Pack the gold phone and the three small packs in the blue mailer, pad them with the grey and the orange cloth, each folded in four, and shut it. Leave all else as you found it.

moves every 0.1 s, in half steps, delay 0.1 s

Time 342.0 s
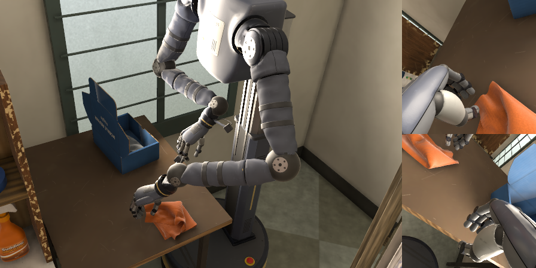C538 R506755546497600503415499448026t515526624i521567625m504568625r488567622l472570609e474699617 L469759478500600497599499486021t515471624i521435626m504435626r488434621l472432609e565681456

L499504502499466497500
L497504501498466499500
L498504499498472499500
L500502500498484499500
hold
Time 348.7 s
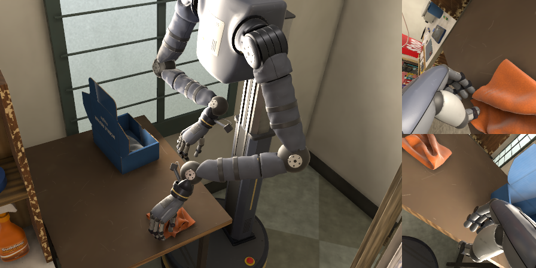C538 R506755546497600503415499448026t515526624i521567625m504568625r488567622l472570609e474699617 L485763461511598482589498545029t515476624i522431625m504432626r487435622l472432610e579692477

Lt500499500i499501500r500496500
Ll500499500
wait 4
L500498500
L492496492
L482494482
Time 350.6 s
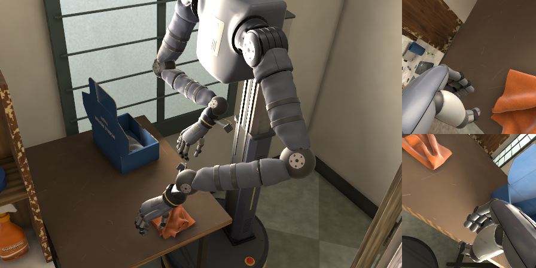C538 R506755546497600502415499448026t515526624i521567625m504568625r488567622l472570609e474699617 L476753458503600493600497498030t515476625i521431625m504431625r488430622l473428609e573675452

L491500518500538500500
L492500518503538499500
L491498518503536499500
L490498520501536498500
L490500520501538498500
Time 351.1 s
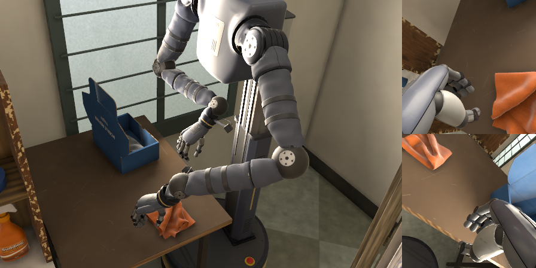C538 R506755546497600503415499448026t515526624i521567625m504568625r488567622l472570609e474699617 L473753463501600493593497464030t515476625i521431625m504430625r488430622l473428609e566669445

L491500518503538499500
L491500518503538499500
L492500520500538500500
L492500520500538500500
L490500520501538498500
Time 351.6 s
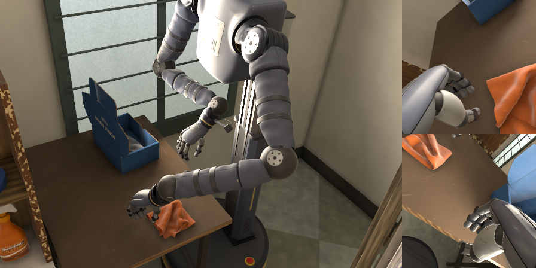C538 R506755546497600503415499448026t515526624i521567625m504568625r488567622l472570609e474699617 L471753468500600494574496433030t515476625i521431625m504430625r488430622l473428609e558668443

L489498517501536498500
L491498516501534498500
L495500513502524501500
L498500506500510500500
L500500500500502500500
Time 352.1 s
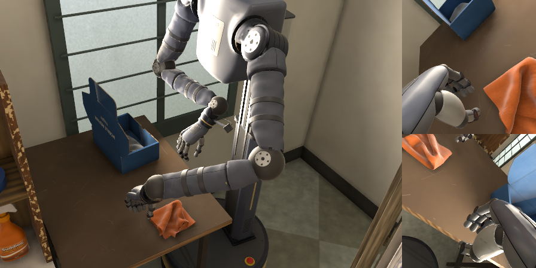C538 R505755546497600503415499448026t515526624i521567625m504568625r488567622l472570609e474699617 L469753472499600495553497415030t515476625i521431625m504431625r488430622l473428609e551671445

L500500500
hold
L511502509
L531506526
L552510543500496500500
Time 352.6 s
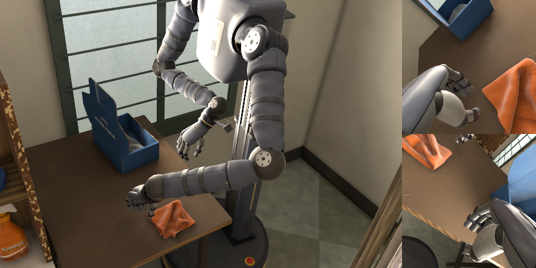C538 R505755546497600503415499448026t515526624i521567625m504568625r488567622l472570609e474699617 L469753473499600495552497415030t515476625i521431625m504430625r487430622l473428609e551671445

L566512555
L565512557501496498500
L551510545
L530506527500498500500
L511504511
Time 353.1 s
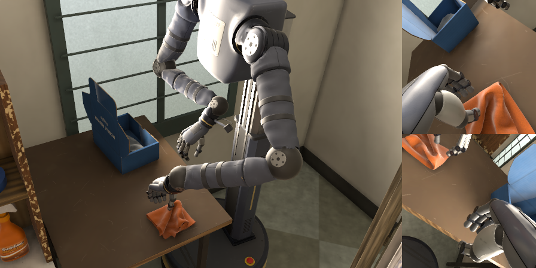C538 R506755546497600502415499448026t515526624i521567625m504568625r488567622l472570609e474699617 L485756486499600495555496417030t515476625i521431625m504430625r487430622l473428609e561669445

hold
L500500500
hold
L498510499
L496528500500502500500
L495536502500504500500
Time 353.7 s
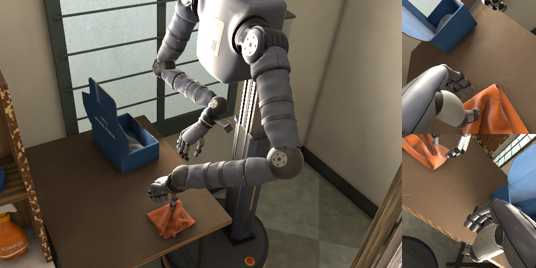C538 R506755546497600503415499448026t515526624i521567625m504568625r488567622l472570609e474699617 L486757487499600495555496417030t515476625i521431625m504431625r487430622l473428609e562670445

L496532500
L497526501
L500522500
L500516500
hold
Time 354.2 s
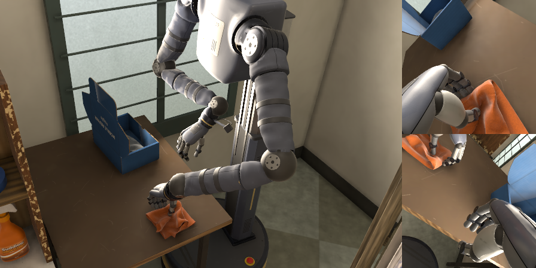C538 R506755546497600503415499448026t515526624i521567625m504568625r488567622l472570609e474699617 L485765487499600495554496416030t515476625i521431625m504431625r487430622l473428609e560674448

hold
hold
Lt500495500i500504500m500505500r500504500l500504500
Li500505500r500505500l500505500
Li500505500m500506500r500505500l500505500
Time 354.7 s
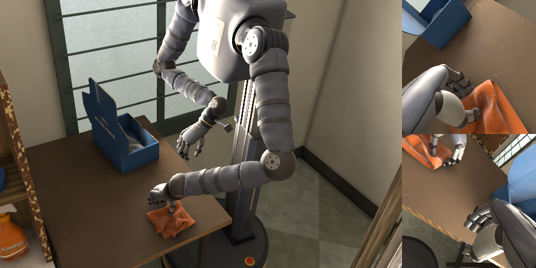C538 R506755546497600502415498448026t515526624i521567625m504568625r488567622l472570609e474699617 L485765487499600495554496416029t515476625i521431626m504432626r487431622l473429609e559674448

Lt500500499i500505500m500506500r500505500l500505500
Li500505500m500506500r500505500l500505500
Li500506500m500506500r500505500l500505500
Lt500500501i500506499m500506499r500505500l500506500
Li500507499m500506499r500505500l500506500
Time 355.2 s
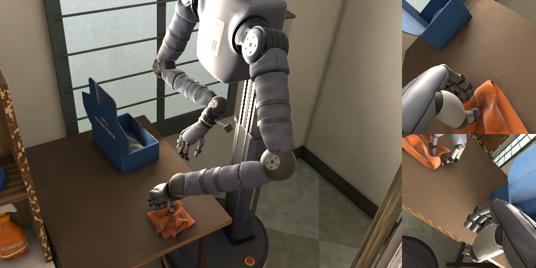C538 R506755546497600502415498448026t515526624i521567625m504568625r488567622l472570609e474699617 L485766487499600495554496416022t515476624i521438626m504440626r487439622l473437609e559674448

Li500506500m500506500r500505500l500506500
Li500504500m500505500r500505500l500506500
Lt500501500i500505500m500506500r500506500l500506500
Li500506499m500506499r500506500l500505500
Li500506499r500505500
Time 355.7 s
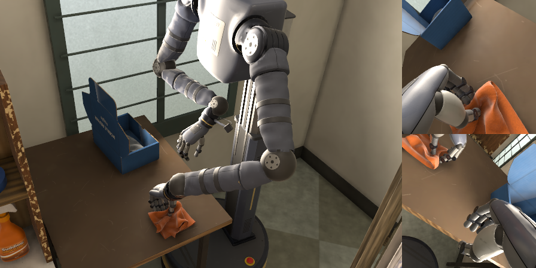C538 R506755546497600502415498448026t515526624i521567625m504568625r488567622l472570609e474699617 L485765487499600495554496416013t515476625i521447626m504449626r487448622l472448610e559674448

Lt500489499i500503499
Lt501478495i499508497m501505497
Lt502468490i498513494m501508496
L502506501t503467488i499512494m501509496
L501496503
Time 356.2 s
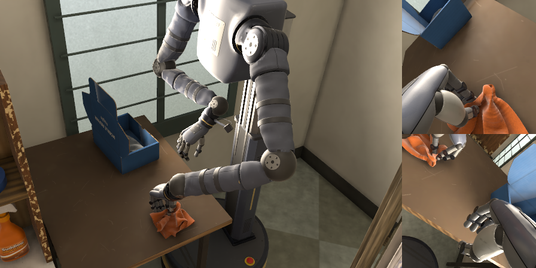C538 R506755546497600502415498448026t515526624i521567625m504568625r488567622l472570609e474699617 L485766487499600495554496416001t515471624i519455624m504454625r487452622l472451610e559674448

L500484500i501513494
L501474498t504470488
L500470500
L500472500t503469488i498515493
L500474500
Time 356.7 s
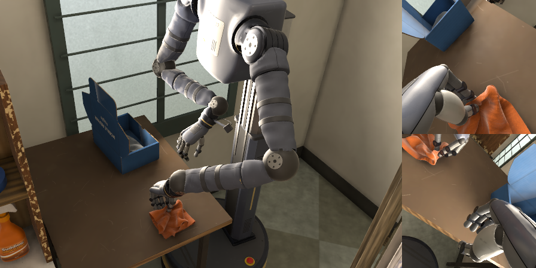C538 R506755546497600503415499448026t515526624i521567625m504568625r488567622l472570609e474699617 L485761487499600495554496416000t515469624i521454624m505454626r487453622l472451610e561672446

hold
L500496500
hold
hold
L498480504
